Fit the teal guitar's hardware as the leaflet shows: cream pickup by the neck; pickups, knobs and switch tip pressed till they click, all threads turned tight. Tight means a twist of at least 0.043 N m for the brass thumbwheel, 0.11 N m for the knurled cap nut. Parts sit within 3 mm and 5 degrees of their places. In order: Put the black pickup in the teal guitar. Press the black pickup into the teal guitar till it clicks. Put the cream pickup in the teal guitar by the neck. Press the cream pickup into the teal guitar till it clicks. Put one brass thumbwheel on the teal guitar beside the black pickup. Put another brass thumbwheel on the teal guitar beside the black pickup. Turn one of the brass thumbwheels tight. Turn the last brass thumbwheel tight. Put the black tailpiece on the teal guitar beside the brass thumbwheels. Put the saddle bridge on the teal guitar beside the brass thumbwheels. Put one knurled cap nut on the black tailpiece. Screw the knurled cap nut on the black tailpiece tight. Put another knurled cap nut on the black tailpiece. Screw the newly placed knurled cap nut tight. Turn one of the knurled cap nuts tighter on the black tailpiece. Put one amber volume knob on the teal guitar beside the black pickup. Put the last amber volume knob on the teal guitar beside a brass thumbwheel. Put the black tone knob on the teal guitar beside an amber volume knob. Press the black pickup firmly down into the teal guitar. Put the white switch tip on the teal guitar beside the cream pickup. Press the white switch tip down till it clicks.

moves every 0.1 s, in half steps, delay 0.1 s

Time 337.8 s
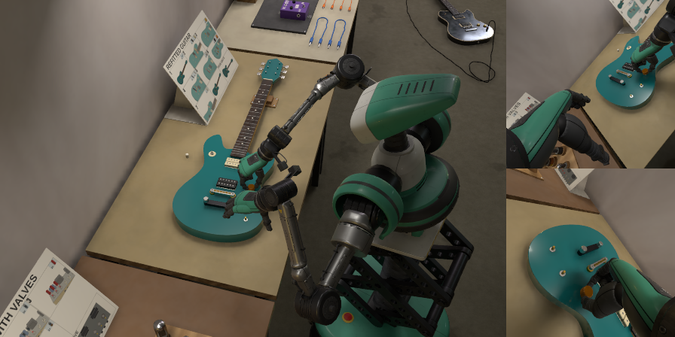C547 R491832533500600500403500474010t515529624i515562626m507545563r490543556l478542551e573761597 L492786464501600500584499446096t515512623i521394624m504394625r487393622l472396602e536806409

R502506500
hold
hold
hold
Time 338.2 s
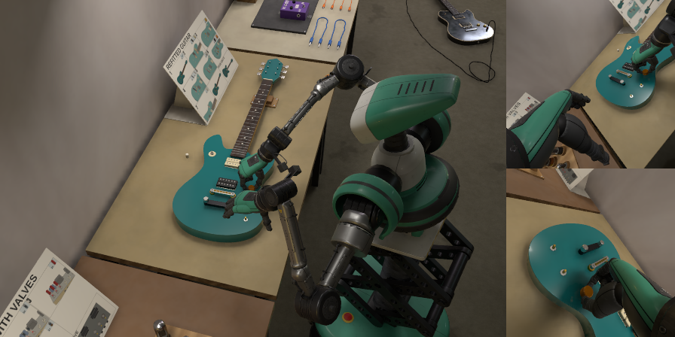C547 R491833533500600500403500474010t515529624i515562626m507545563r490543556l478542551e573761597 L491786464501600500584499446096t515512623i521394624m504394625r487393622l472396602e536806409

Rt501515496i503484494m500500501r500500501l501500501
Rt502525492i505474489
R500502500t503529489i506471486
R502504500t504529489i506470486
R502506500m500500499r500500499l500500499
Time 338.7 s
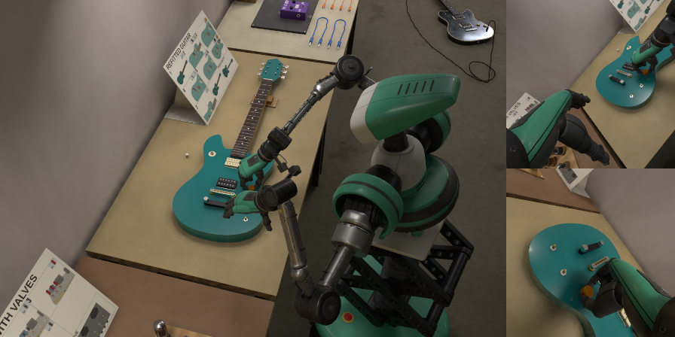C547 R491833533500600500403500474008t515530624i515561625m507545563r490543557l479542552e572761597 L491786464501600500584499446096t515512623i521394624m504394625r487393622l472396602e536806409

R502508500
R500510500
R502512500
R502514500
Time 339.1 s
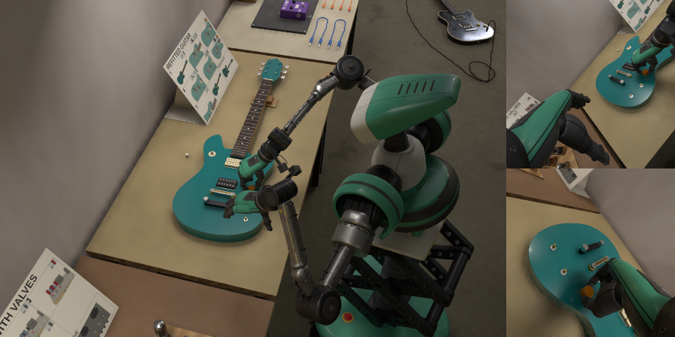C547 R491834533500600499403500475008t515530624i516560625m507545563r490543556l478542551e572762597 L492786464501600500584500446096t515512623i521394624m504394625r487393622l472396602e536806409

R502516500
R502518500
R502520500
R502520500502500498500
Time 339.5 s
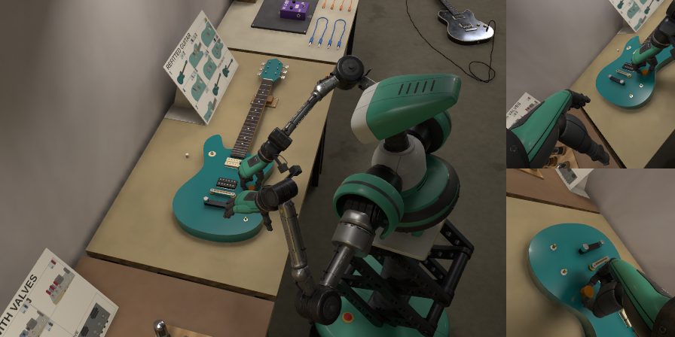C547 R491834533499600499403499475008t514530624i516560625m507545563r490543556l478542551e572762597 L492786464501600500584500446096t515512623i521394624m504394625r487393622l472396602e536806409

hold
hold
R502514500
R502510500
R502506500
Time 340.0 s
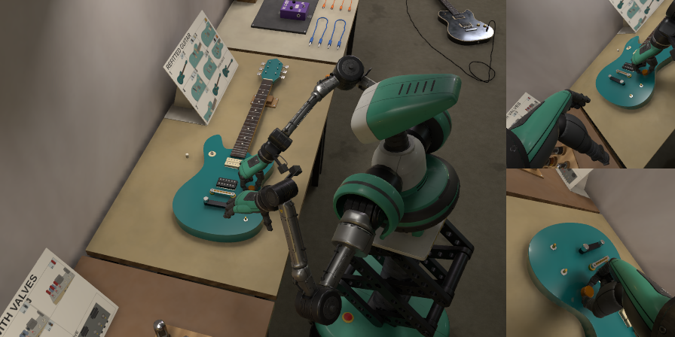C547 R491834533499600500403499475008t514530624i516560625m507545563r490543556l478542551e572762597 L492786464501600500584500446096t515512623i521394624m504394625r487393622l472396602e536806409

R502502500
R502498500
R502494500
Re500494496
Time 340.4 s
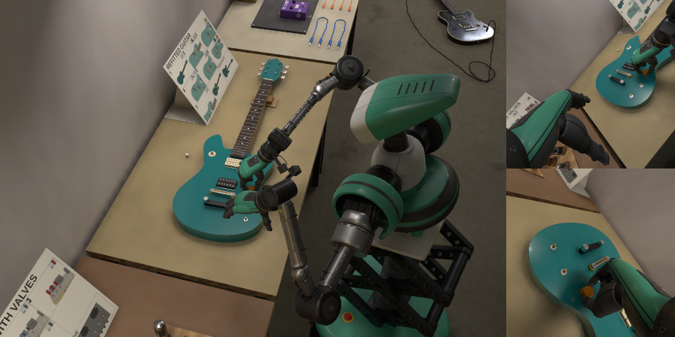C547 R491834533500600500403500475008t514530624i516560625m507545563r490543556l478542551e572762597 L491786464501600500584499446096t515512623i521394624m504394625r487393622l472396602e536806409

hold
Rt506530488
hold
hold
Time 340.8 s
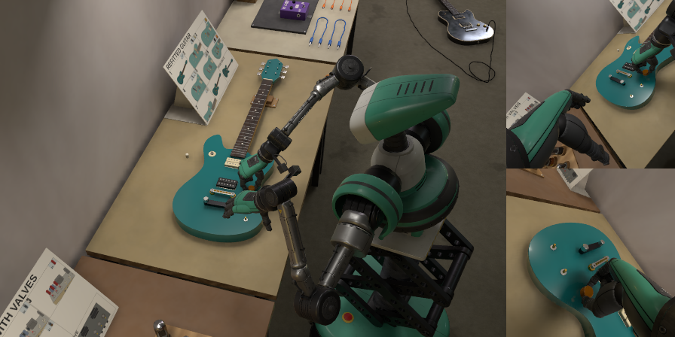C547 R491834533500600500403500474008t515530624i516560625m507545563r490543556l478542551e572761597 L491786464501600500584499446096t515512623i521394624m504394625r487393622l472396602e536806409

hold
R502500500t504523492i504477491
Rt501508498i501492498
Rt500499500i500501500
Rt500499500i500501500
Rt501498500i500501500
Rt501498500i500501500
Rt501495500i500505500m500500502r500499501l500499501
